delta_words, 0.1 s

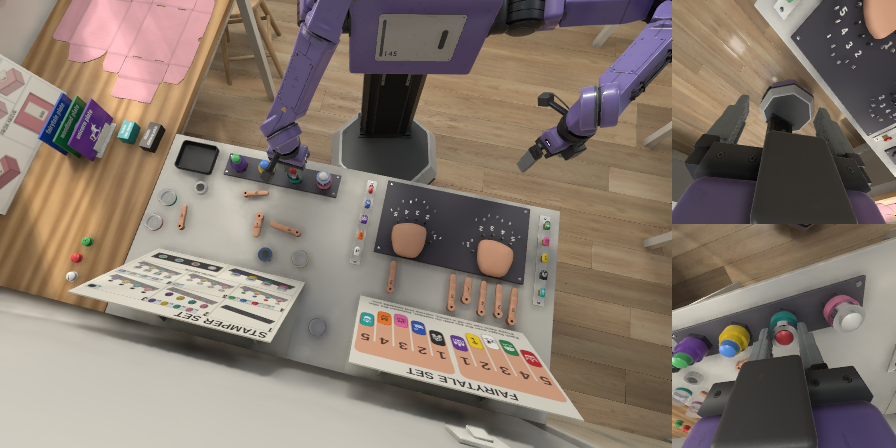R -142 924 435, 0 100 0, 95 0 -32, 38. L 480 819 410, 0 100 0, -93 0 -38, 94. Base. Camera 984, -2 96 29, 100 3 0

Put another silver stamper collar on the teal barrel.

R down 1 cw 37 close 10 L right 0 B500500500
